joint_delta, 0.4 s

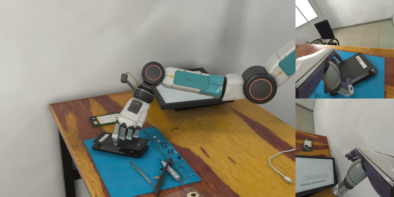R joints 111 23 -83 100 -108 92 -104, 541 13 403, 0 0 -100, 100 0 0, 93, tips 15 -10 122, 21 103 119, 4 105 123, -13 105 119, -28 101 98. L joints 43 15 14 60 -27 -76 78, 634 503 37, 28 -1 -96, 1 -100 2, 32, tips 15 -12 111, 15 -85 113, 7 -33 73, -8 -29 67, -17 -31 59. Torso joints 390. Camera 44 1599 692, 38 -84 -39, -91 -40 -2

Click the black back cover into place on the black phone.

L505494495462490527524485t500495499i501507499m500500501r500500497l501500501
